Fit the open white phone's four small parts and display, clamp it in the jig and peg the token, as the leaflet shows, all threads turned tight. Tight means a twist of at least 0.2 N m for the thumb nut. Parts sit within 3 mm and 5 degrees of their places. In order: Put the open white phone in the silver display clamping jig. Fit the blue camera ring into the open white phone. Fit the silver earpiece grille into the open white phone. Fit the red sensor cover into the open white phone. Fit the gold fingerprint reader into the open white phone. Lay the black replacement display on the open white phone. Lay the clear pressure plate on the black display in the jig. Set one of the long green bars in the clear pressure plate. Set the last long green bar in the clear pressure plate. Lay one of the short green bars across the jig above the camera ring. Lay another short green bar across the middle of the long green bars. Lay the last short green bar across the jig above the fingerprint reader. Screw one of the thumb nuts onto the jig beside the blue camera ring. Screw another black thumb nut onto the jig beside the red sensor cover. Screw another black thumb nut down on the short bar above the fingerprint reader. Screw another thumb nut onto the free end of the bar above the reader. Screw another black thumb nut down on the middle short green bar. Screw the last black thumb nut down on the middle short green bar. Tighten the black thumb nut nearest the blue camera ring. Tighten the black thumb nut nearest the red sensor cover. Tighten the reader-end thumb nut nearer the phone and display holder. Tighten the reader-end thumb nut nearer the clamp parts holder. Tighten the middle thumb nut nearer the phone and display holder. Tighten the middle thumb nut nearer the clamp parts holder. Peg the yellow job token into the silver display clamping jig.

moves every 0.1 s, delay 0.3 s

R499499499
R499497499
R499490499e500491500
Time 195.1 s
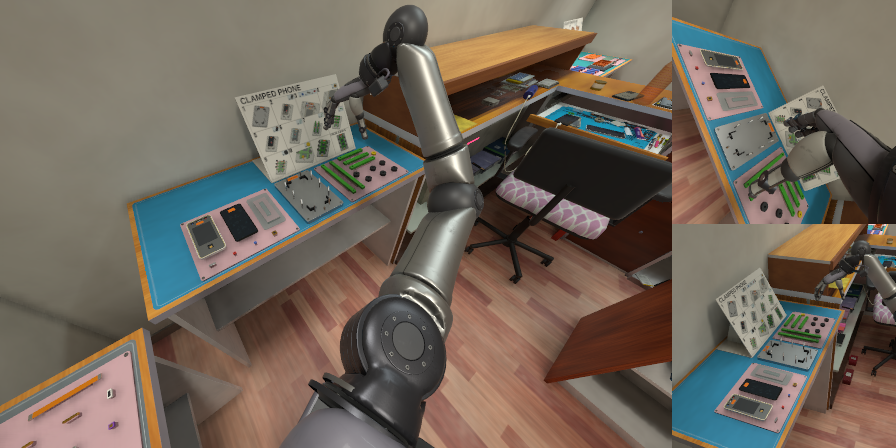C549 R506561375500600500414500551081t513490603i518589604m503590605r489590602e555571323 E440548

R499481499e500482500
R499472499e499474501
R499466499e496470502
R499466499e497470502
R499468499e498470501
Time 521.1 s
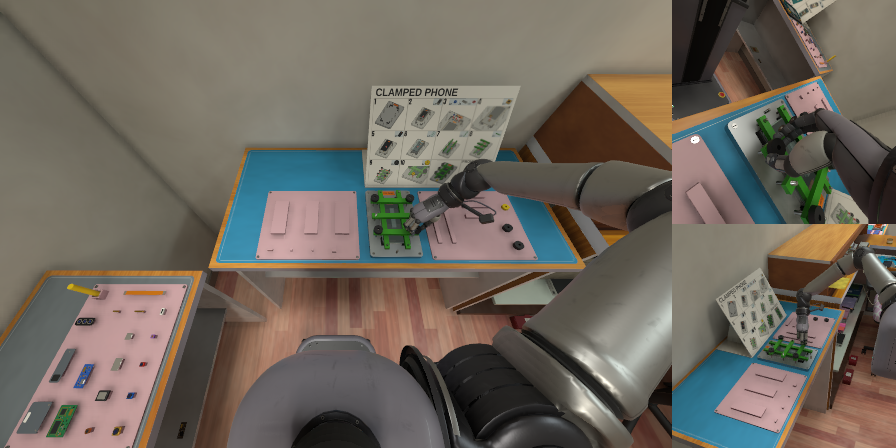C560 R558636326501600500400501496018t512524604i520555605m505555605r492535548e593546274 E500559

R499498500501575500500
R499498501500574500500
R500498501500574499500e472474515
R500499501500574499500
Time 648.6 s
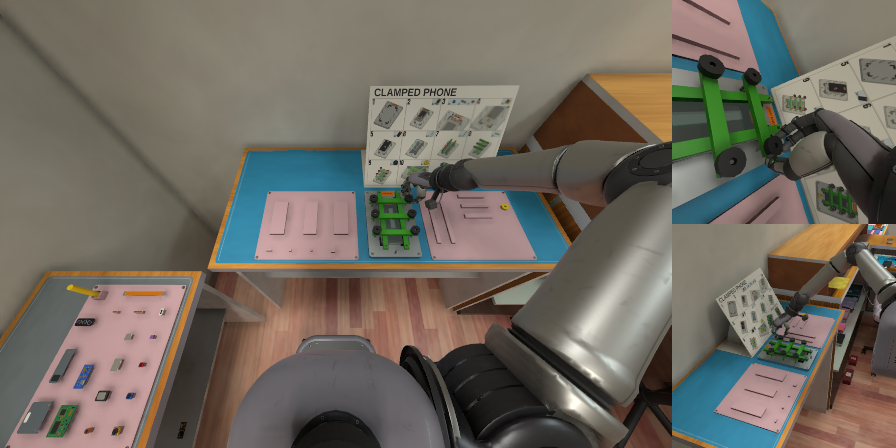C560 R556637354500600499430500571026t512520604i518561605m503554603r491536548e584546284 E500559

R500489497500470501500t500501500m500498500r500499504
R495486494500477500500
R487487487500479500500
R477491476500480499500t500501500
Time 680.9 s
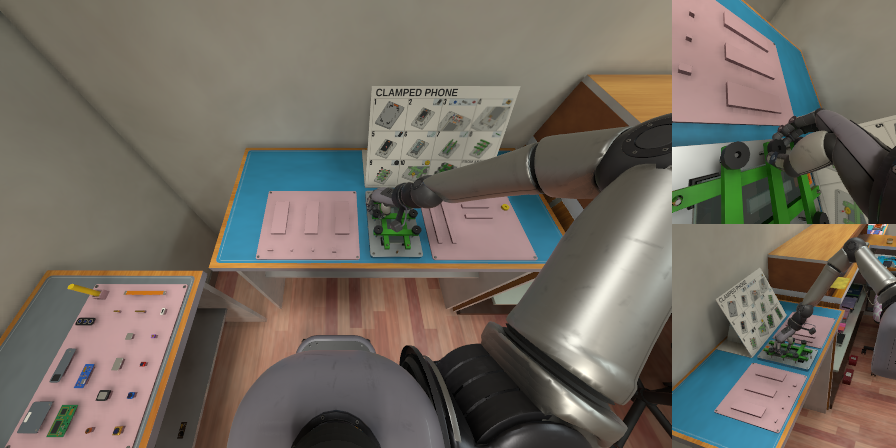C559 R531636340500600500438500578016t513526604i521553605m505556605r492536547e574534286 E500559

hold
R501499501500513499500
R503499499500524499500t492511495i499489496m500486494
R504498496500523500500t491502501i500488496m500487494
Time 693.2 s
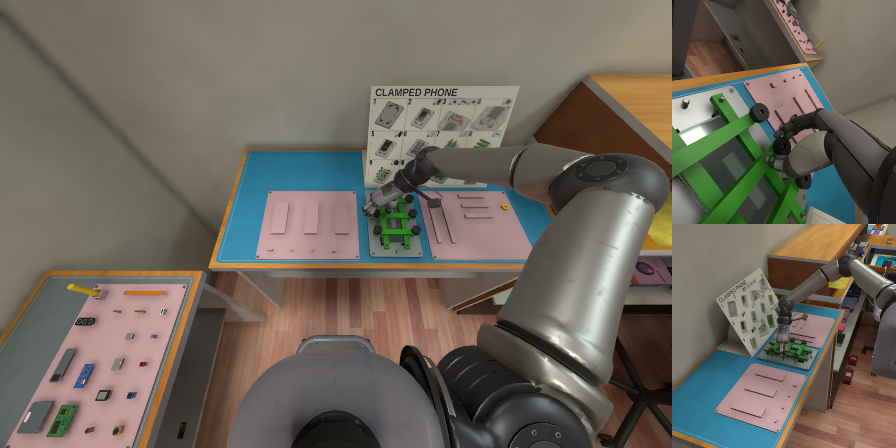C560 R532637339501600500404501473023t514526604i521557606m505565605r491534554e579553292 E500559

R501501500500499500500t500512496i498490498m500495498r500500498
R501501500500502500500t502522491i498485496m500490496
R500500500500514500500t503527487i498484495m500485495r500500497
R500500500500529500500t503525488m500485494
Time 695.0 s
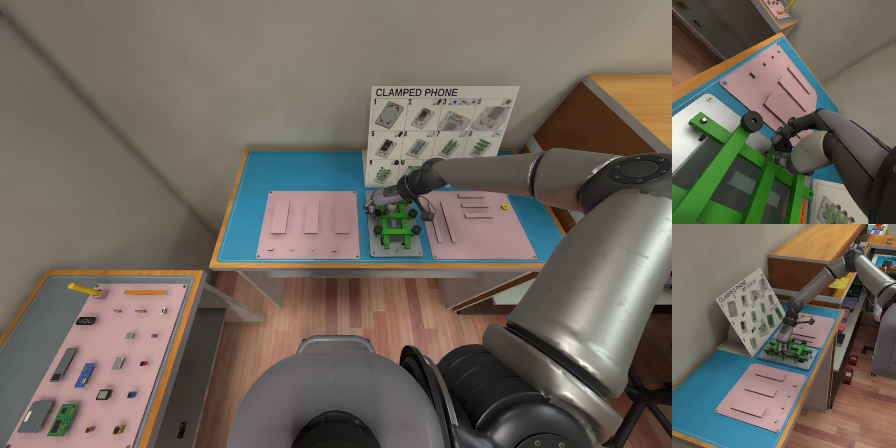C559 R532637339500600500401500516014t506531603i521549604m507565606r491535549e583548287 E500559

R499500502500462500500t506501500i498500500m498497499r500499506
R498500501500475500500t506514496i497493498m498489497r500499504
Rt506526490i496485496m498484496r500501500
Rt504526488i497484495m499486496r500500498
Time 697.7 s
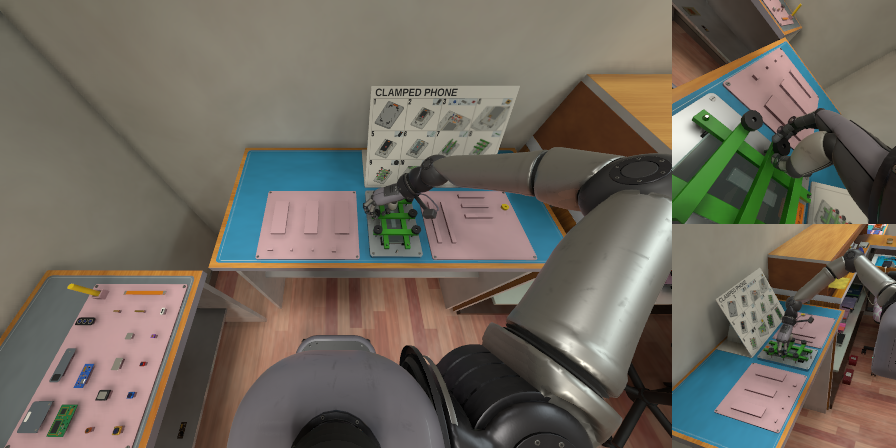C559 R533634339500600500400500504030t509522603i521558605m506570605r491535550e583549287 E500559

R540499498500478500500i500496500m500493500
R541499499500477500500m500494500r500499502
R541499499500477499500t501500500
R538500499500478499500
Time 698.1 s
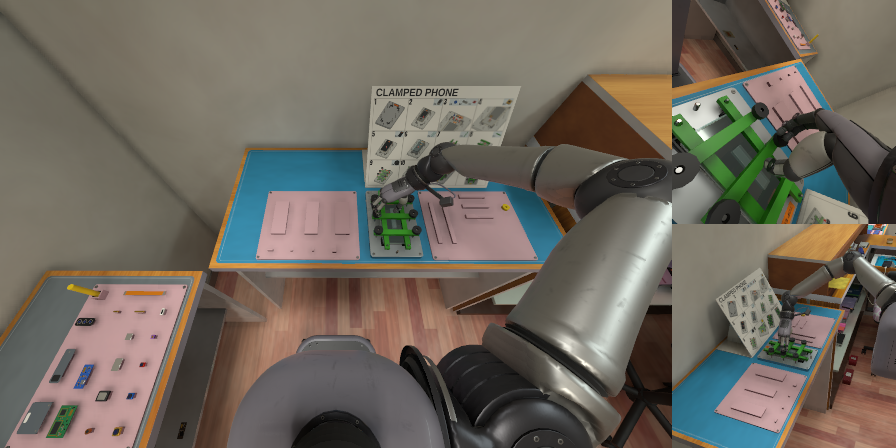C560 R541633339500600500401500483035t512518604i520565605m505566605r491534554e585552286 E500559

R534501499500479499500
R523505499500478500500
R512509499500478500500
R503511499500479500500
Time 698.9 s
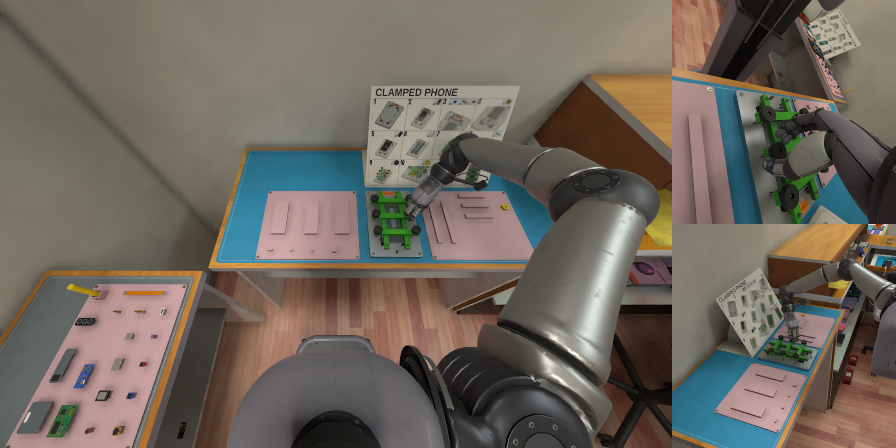C560 R559636339500600501422500438031t513518604i520561605m505561605r491533555e581559291 E500559

Rt502521491i498493497m499490495r500500497
Rt502522490i499491497m499488495
R499500500500502500500t501514495m499488496r500500498
R498500500501515499500t501514495m500485496r500500498
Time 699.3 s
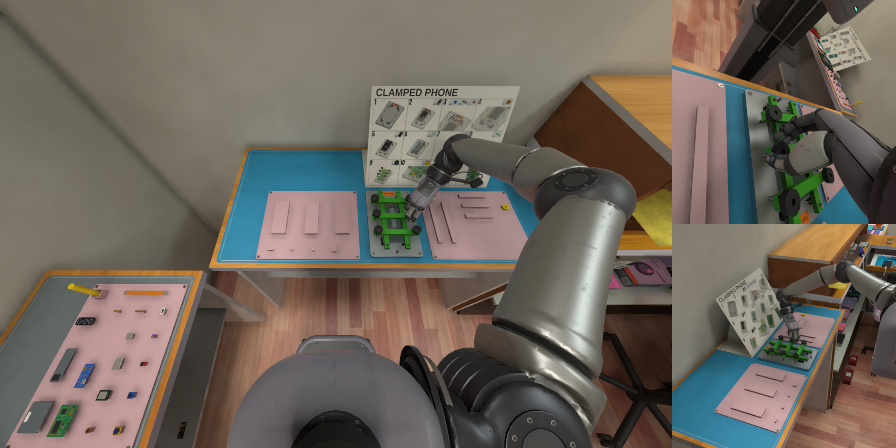C560 R559637339500600500426500432016t513528603i519554604m505558604r491534554e581559292 E500559

R498500500501529499500t501517493i500496499m500484495r500500498
R499500500500540499500t501521491i499495499m500483494r500500498
R499500501500543500500i499496499r500501498
R499500502500533500500t503523490i499496499m498480493r500501498
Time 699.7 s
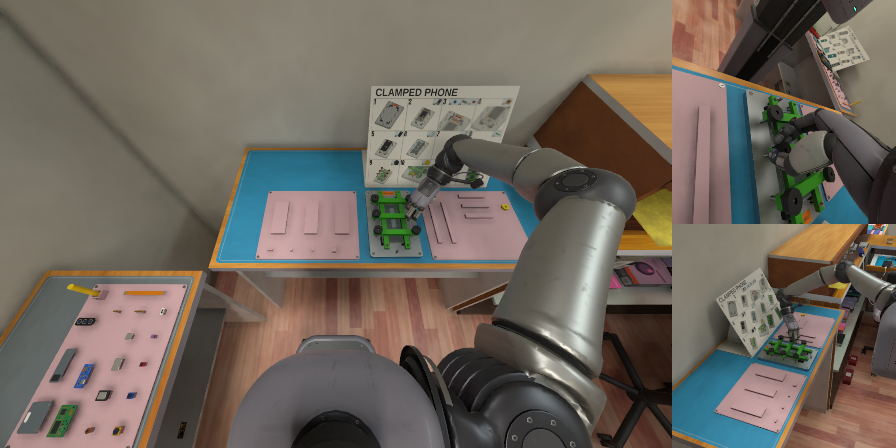C559 R559637339500600501419501442011t513530603i519548602m506558605r491534551e583559291 E500559

Rt505523490i500496499m497480493r500501498
Rt500515493i500495498m497479491r500501498
Rt500514494m497479491
Rr500501499
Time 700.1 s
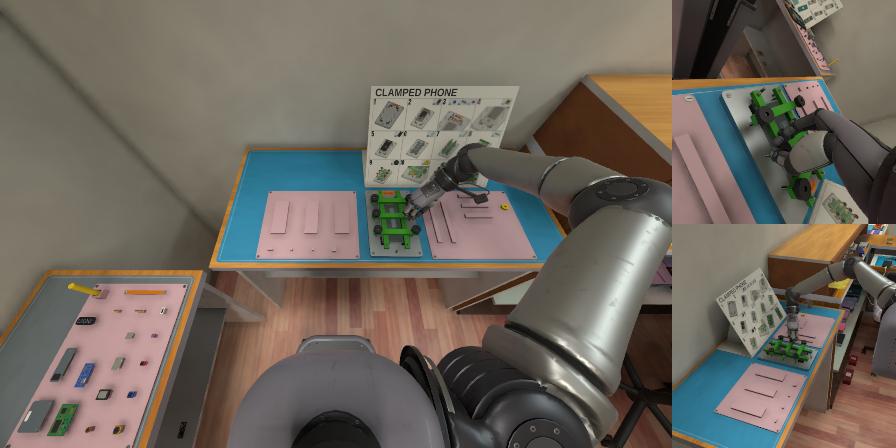C559 R559637339500600500403500475002t515537601i518545602m507557605r491535549e589556285 E500559

Rt499513495i499496499m496482494
Rt499507497i499498499m498491497
Rt500500499i500500499m501500500r500499500
R500502506t500499500i500502500m501501500
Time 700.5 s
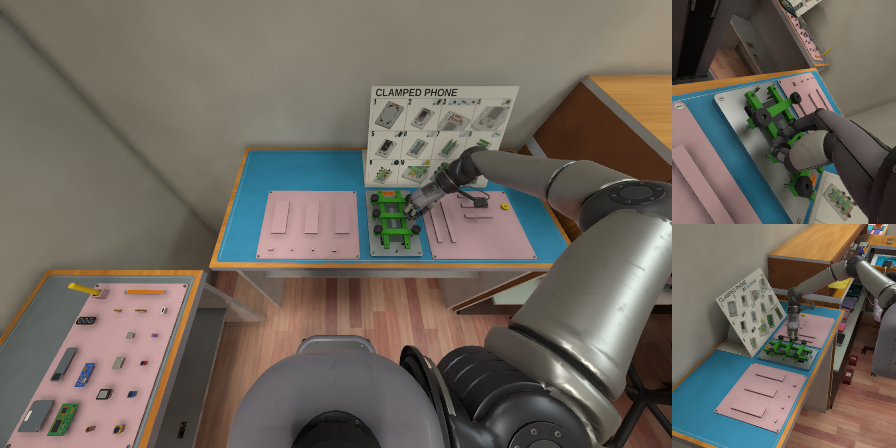C559 R559637338500600500403500477002t515536602i519544602m508556605r491536547e589556285 E500559

Rt500498499i501503500m501502499
R499502504500498500500t499496500i500504500m500502499
R499501504500491500500t498489502i501509502m499505500r500500502
R498501503500488500500t497485502i501514503m498504500r500499505
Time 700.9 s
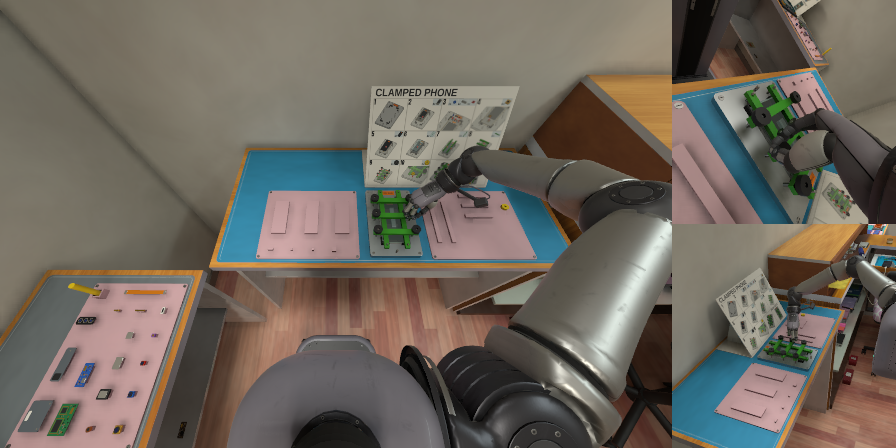C559 R559637339500600500403500477005t516535602i519546602m510559606r491535547e589556285 E500559

Rt498488502i501516503m495504500r500498505
Rt498502502i500501502m496500501r500499506
Rt499504501i500502501m498501501
Rt499506500i500501500
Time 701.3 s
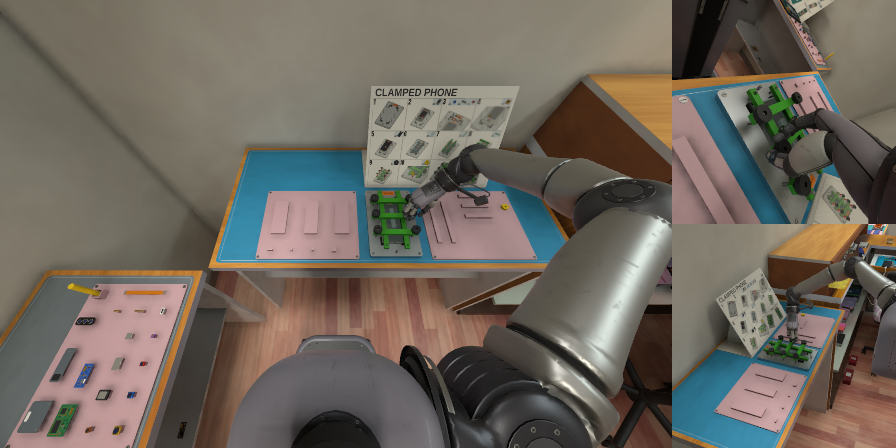C560 R559637339500600500405500468028t514521603i520560605m508564605r491534551e587557286 E500559

Rt500503499i500497499m500499500
R499501500500500499500t501512497i499491499m500494499r500500499
Rt502521492i498486497m499489497r500500498
R500500499500507499500t503527487i498485495m499486495r500500497
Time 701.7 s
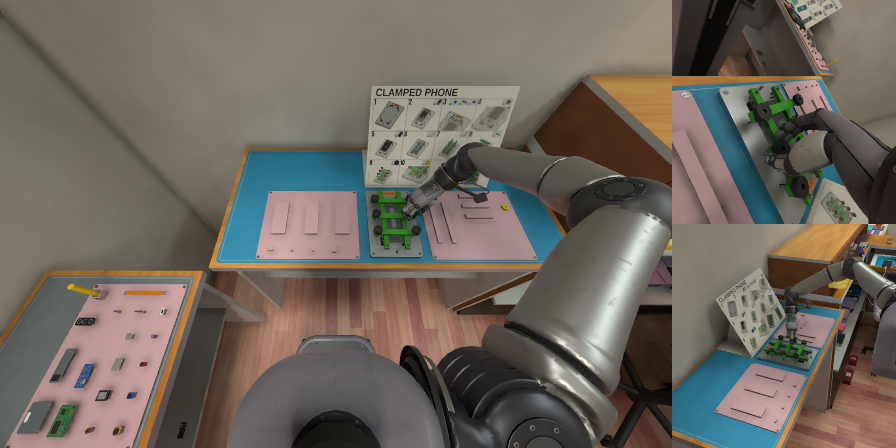C560 R559637339500600500406500467024t513526604i520560605m506564605r491534555e587557286 E500559

R499500499500521499500
R499500500500535500500t503525488m500487496r500500498
R499499500501543500500r500500498
R499499502501539500500t500520490m500485496r500500498
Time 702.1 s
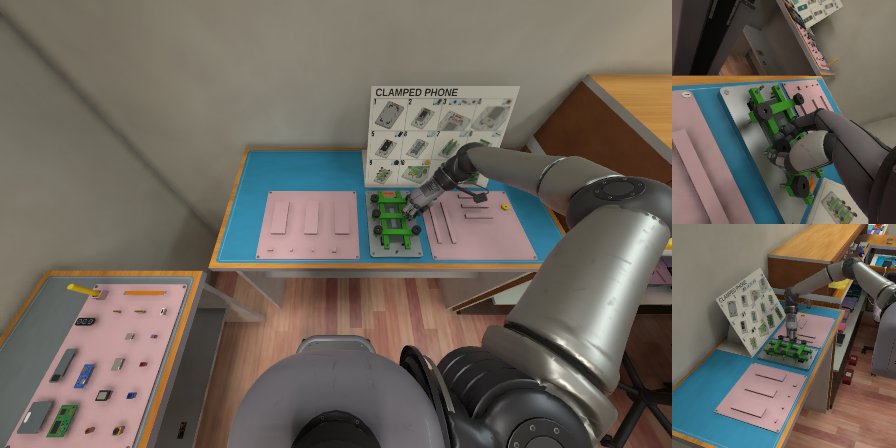C560 R559637339501600500405501470015t513530603i520554604m505560604r491534553e588556285 E500559

R500499504501526500500t499518491i499492498m499483495r500500498
R500500505500513500500i500497500m498482494r500501498
Rt500519490i499495498m498485495r500501498
R502500507
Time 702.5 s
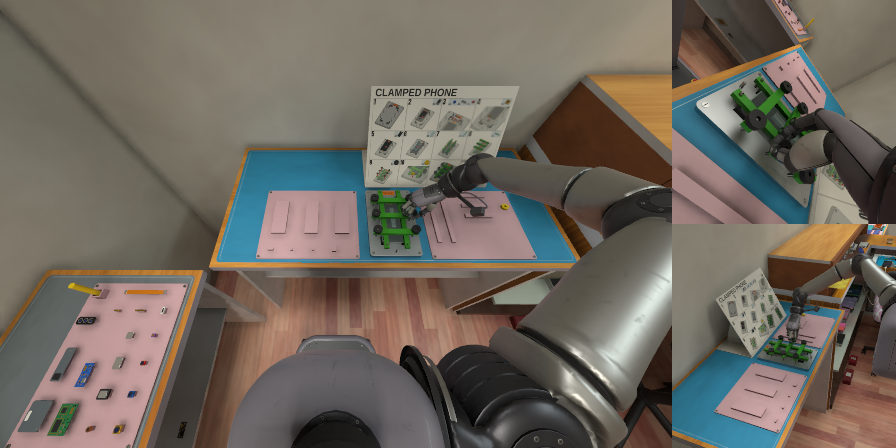C559 R559637339501600500401501511005t515536602i519546602m506561604r491534550e594553278 E500559

Ri499492497m499485495r500501499
R502500507i499492497r500501499
Rt499509496i499497499m499488497r500500501
R502500507501499499500t497492501i500506501m499495499r500499505
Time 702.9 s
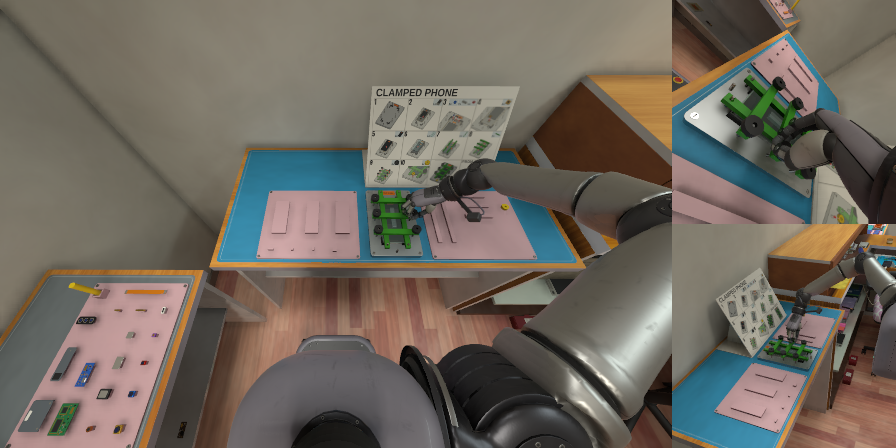C559 R559637338500600499401500517001t517540601i519547603m506560605r491535548e595553278 E500559

R503500507501487499500t496480503i501513502m500500501r501498506
R503501506501473499500t495478503i501512502m499500500r500499506
R502501505500461500500t495479502i501509501m499500500
R500501502500457500500t498502501i500497500
R499501501500468500500t500506500i500494500m500499500
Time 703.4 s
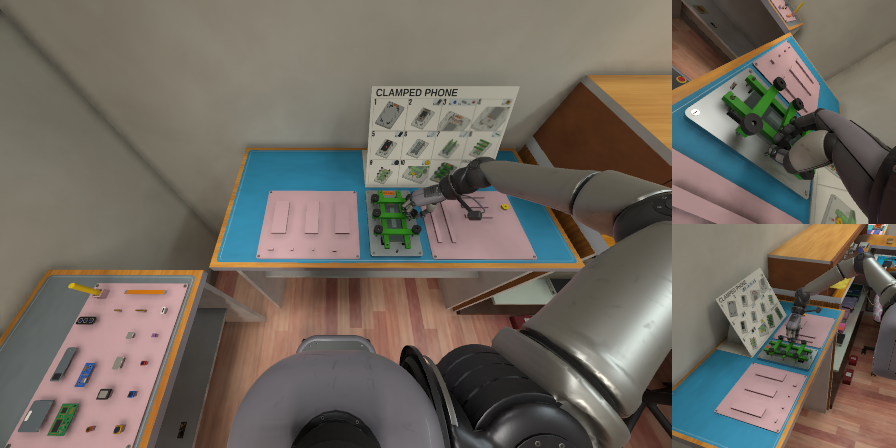C559 R559637339501600500400501500027t513521604i520559605m506563605r492533554e593554279 E500559

Ri500493500
Rt501505500i500501500m500501500
R501500498500497499500t500503500
hold
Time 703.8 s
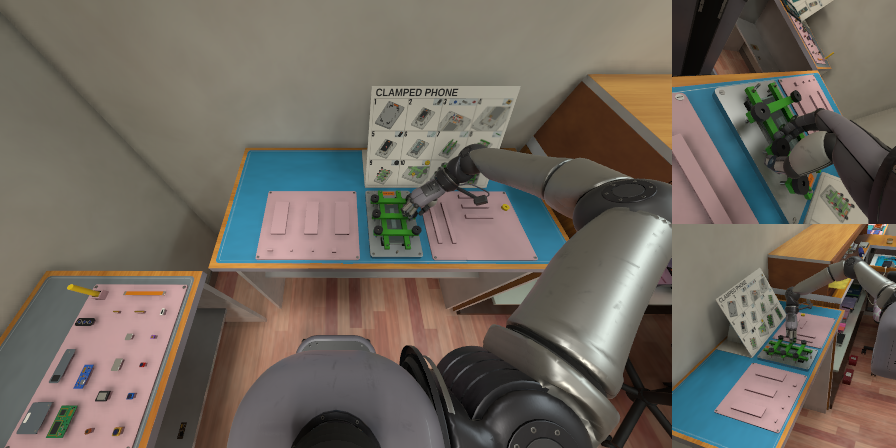C560 R559637339500600501405500469022t512524604i520556605m505561605r491534555e588557285 E500559

R500500499500501499500i499497499m500499500
R499500499500514500500t501510497i499492499m500494499r500500499
R499500499500529500500t502520492i498488497m500489497r500500497
R500500500500540500500t503526487i498485495m500486495
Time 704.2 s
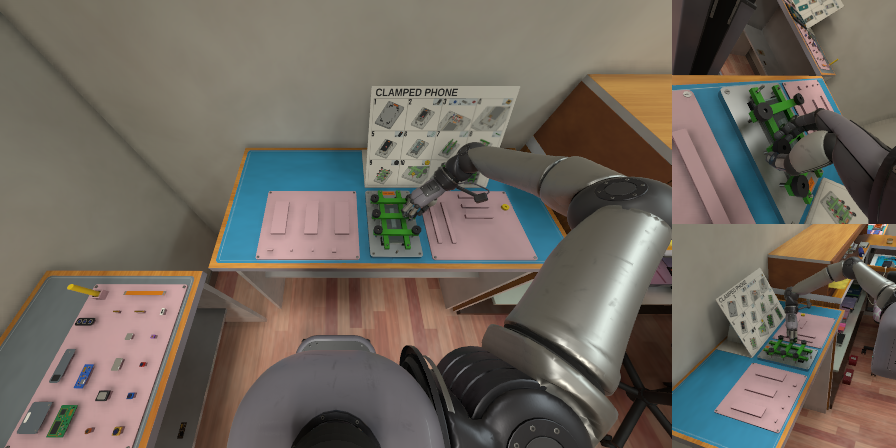C560 R559637339501600501405501467020t513527604i520556605m505562604r491534555e587557286 E500559

R500500500500543500500i498487495
R500500502500532500500t502521490i498487495m500485495r500500498
R500499504500519500500t500517492i499489496m499483495r500500498
Rt501517492i499491497r500500498
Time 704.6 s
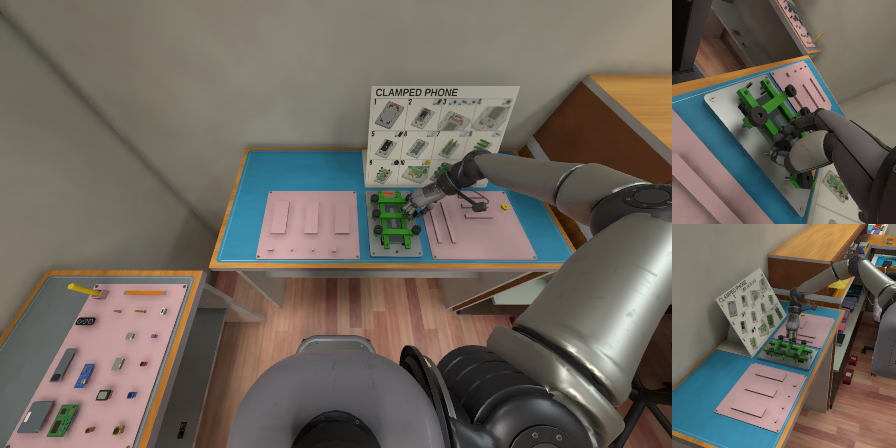C559 R559637339501600500400501501009t515535601i519551604m505561604r491534552e592554280 E500559

Rt501519491m498481494r500500498
Ri499498499m498480493r500501498
R501500506
Rt501510496i500499500m499489497
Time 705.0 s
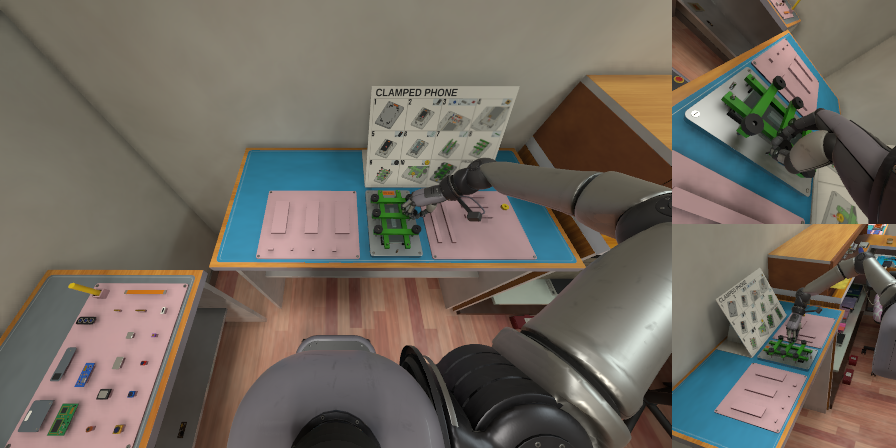C559 R559637338500600499401501517006t514535602i519544602m506562605r491534550e594553278 E500559

Rt501500500i500499500m501500500r500499501
R501500506501494500500t500498500i500501500m500501500
R501501506501479500500t500497500i500502500m500502500
R500501505501466500500t500496500i500503500m499503500
R499500505500457499500t499491501i500509501m499504500r500500502
R498500504500462500500t499498501i500504502m499498500r500500506
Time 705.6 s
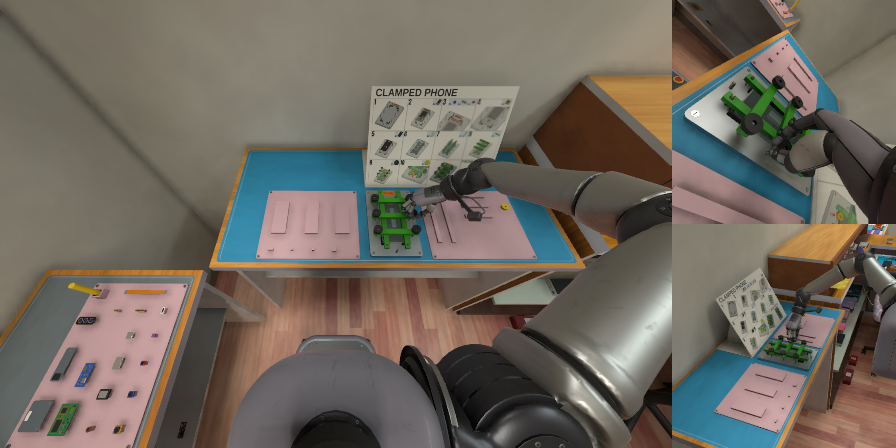C559 R559637339500600500401500514009t514533602i519546603m507564605r491534550e594554279 E500559

R498500503500475500500t501512497i499497500m499492499r500501503
Rt502525490i498490497m500486497r500501499
R498500501t503525489i498489496m500487497
Rt501521490i498489496m500487496
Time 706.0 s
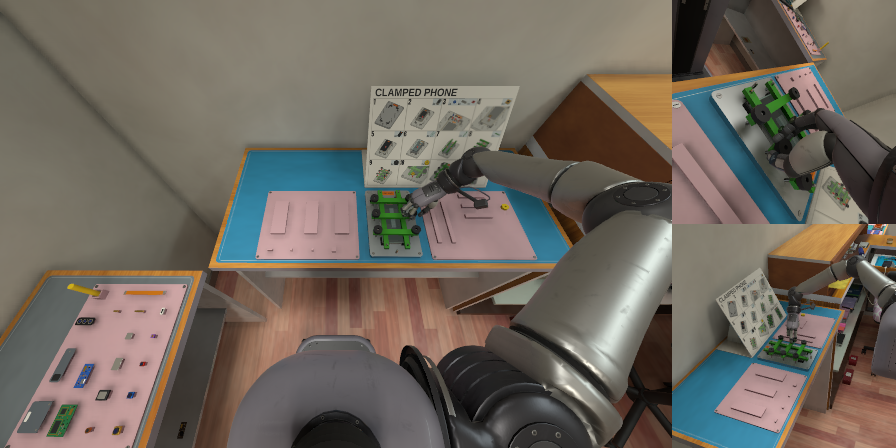C559 R559637339500600500404500472017t513528603i520551604m505565604r491533553e588557286 E500559

Rt498517492m500486496r500500498
R498500502500507499500i499491497m500485495r500500498
R498500503500521499500t496516492
R499500503500535500500t496517491m500485495r500501498
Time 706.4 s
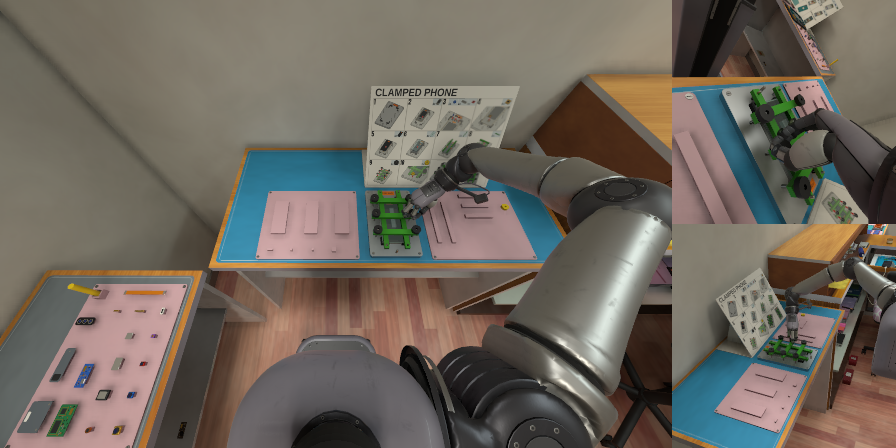C559 R559637339500600500406500467002t518539601i519545603m505561604r491534551e587557286 E500559

R499500503501543500500
R499500504501539500500t496516492r500501498
R499500505501526500500t497515493i498495498m499486496
R499500506t498515493m498487496r500501499
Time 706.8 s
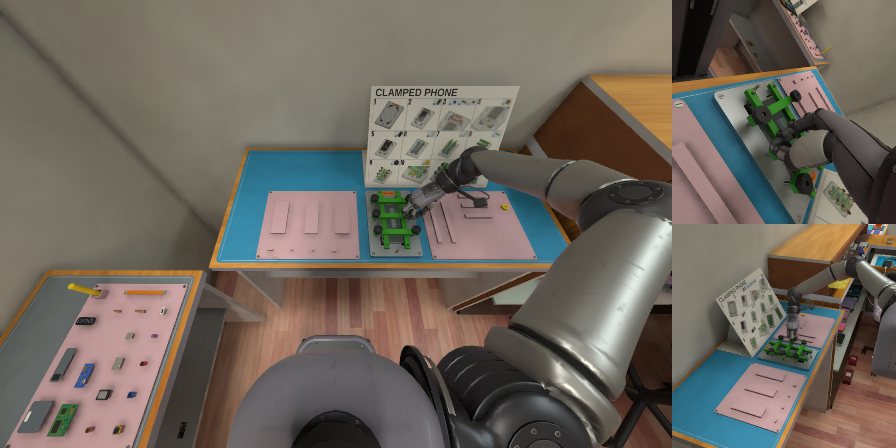C559 R559637339501600500400501495002t516537602i519542602m506562604r491535548e592555282 E500559

Rt499514493i499496498
Rt499513494m498488497
Ri500496499
Rt500510496i500498499m498490497
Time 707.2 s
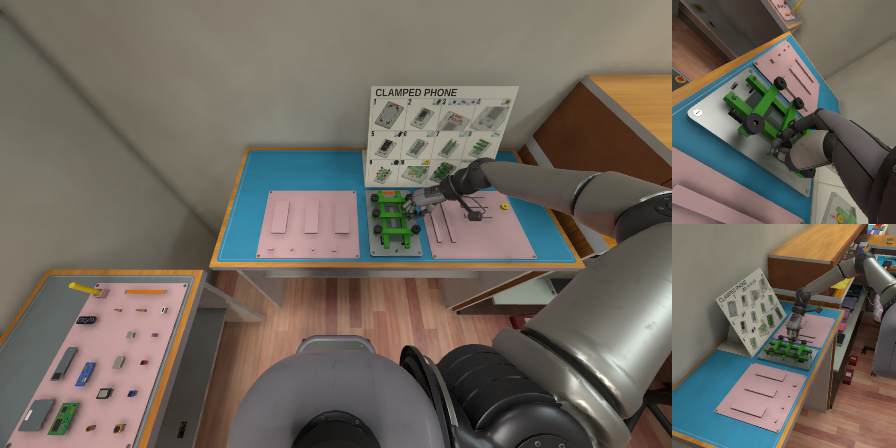C559 R559637338500600500401500517004t513536603i518543603m507562605r491536547e594553278 E500559

Rt500503499i500499500m499496499
Rt500499500i500501500m500501500
Rt500498500i500502500m500502500
R500501506500499500500t499497500i500503500m500503500
R500500505500487499500t499496500i500505500m500504500
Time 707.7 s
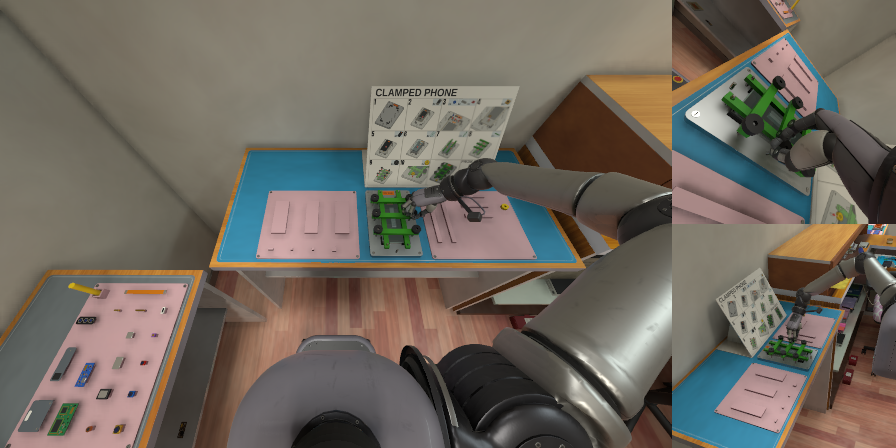C559 R559637339500600500401500517007t514534603i519543603m508563605r491536547e594553278 E500559

R499500505500472499500t499488501i500515502m499507501r500499504
R498500505500460499500t499488501i501518502m498507501
R497500504500457500500t500500501i501506503m498497501r500498508
R496501503500468500500t500504501i500501502m499489501
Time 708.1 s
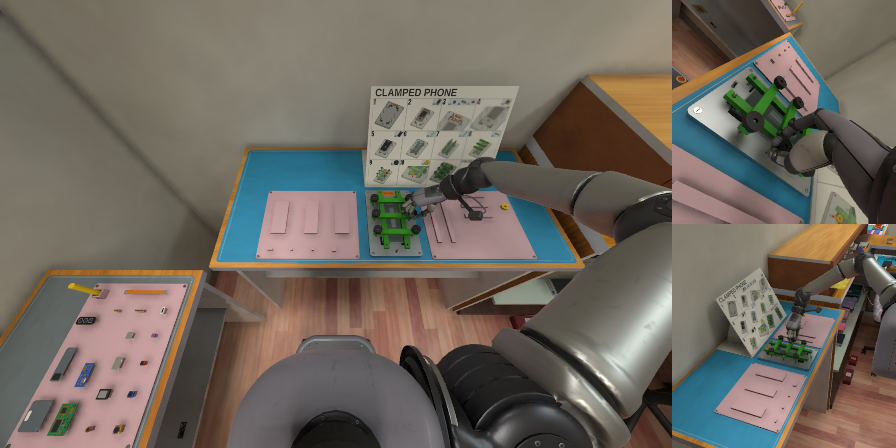C559 R559637339501600500400501506016t513529603i519547603m507567604r491536548e593554280 E500559

Ri499502500m499488500
Rt500503500m500488500
R501501499500497500500t500501499i500497499m500497500
Rt501513495i499490498m500496498r500500499
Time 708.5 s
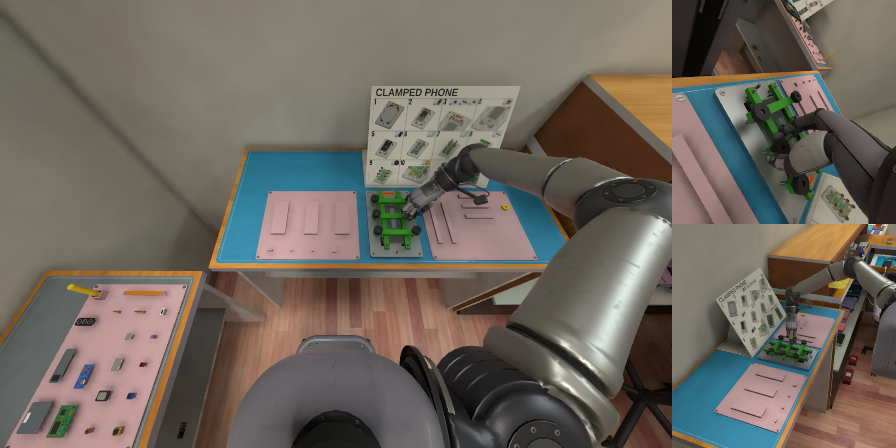C560 R559637339501600500405501468019t513526605i520557605m505560605r491534556e588557286 E500559

R501502500500502500500t503523491i499485497m500491496r500500497
R500501499500514500500t503529486i498484495m500486494
R500500499500528499500t503527487
R500500500500539499500r500500498
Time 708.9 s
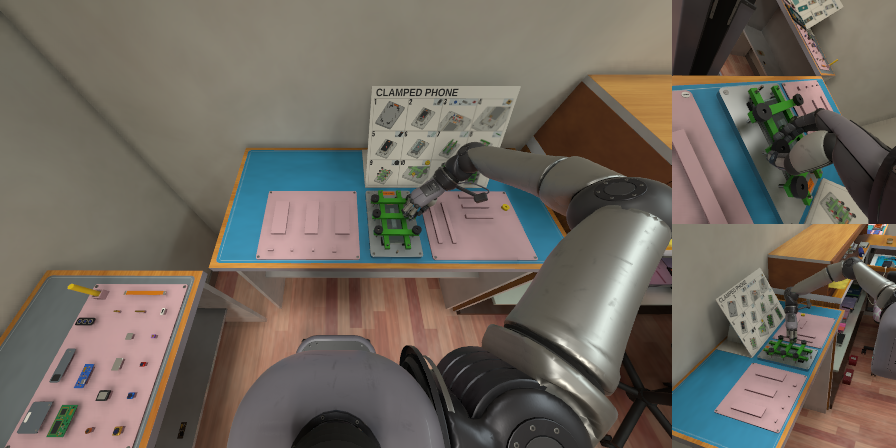C560 R559637339500600500406500467016t513529604i520554605m505560605r491534555e587557286 E500559

R499500501500543500500i498490496m499484494r500500498
R499500502500533500500t507526488m498482494r500500498
Rt502520490i499497499m498480493r500500498
Rt501518491i498494498m499481493r500500498
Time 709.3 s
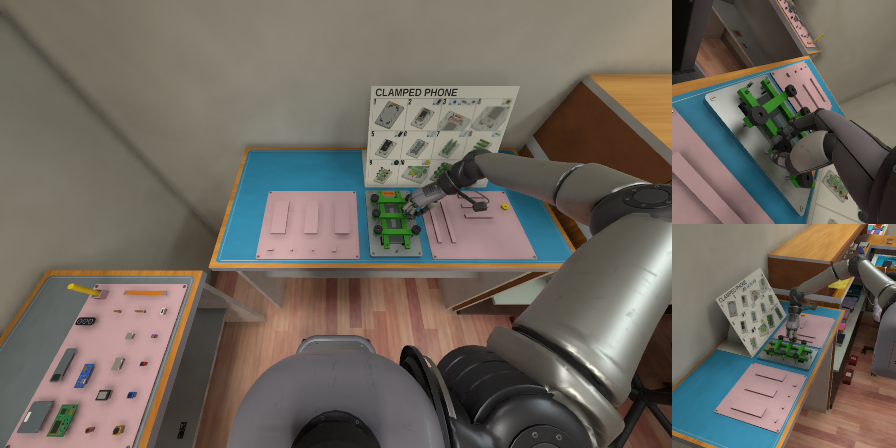C559 R559637339501600500400501501005t514535602i519544602m506562605r491534552e592554280 E500559

hold
Rr500501498
hold
Rt501510496i500497499m498490498
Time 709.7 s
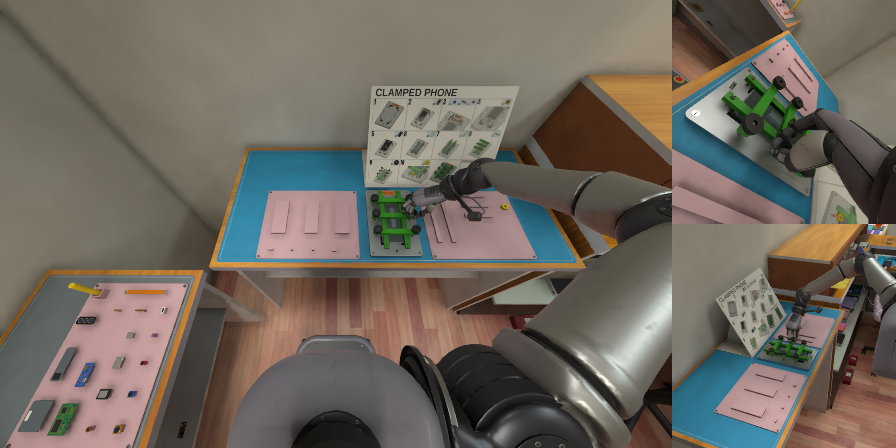C559 R559637338500600499401501517005t514535602i518543603m507562605r491535549e594553278 E500559

Rt501500500i501500500m500499500r500499501
R500500506501494500500t500499500i500502500m500501500
R500501506501479500500t500498500i500503500m500502500
R500501505500466500500t499497500i499504500m500503500
R499501505500457499500t499489501i500511501m499506500r500500502
R498500504500462500500t499499501i500504502m498498500r500500506
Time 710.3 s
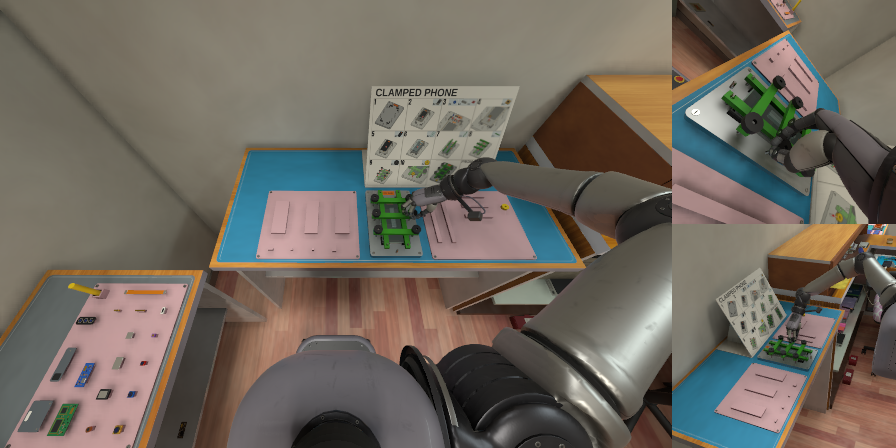C559 R559637339500600500401500510009t514533603i519545603m508564605r491534549e594554279 E500559

R497500503500475500500t501513496i500497500m498491499r500500504
Rt503526490i499490498m499486497r500501500
Rt503526487i498489496m499486496r500500498
Rt500522489r500500498
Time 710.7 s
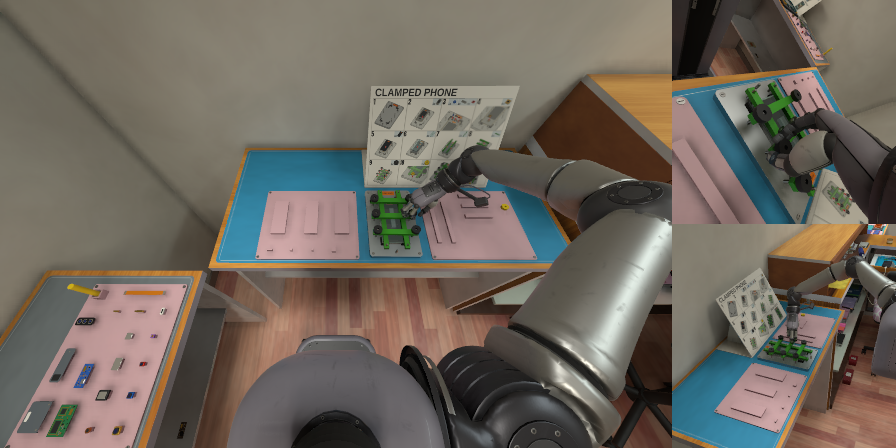C559 R559637339500600500405500470013t513531603i519549604m505564604r491534554e588557285 E500559

Rt497517491i498492497m500486496r500500498
R498499503500507500500t496515492m500485495r500500498
R498499503500521500500i499492497r500500498
R498500503501535499500t496516492r500501498
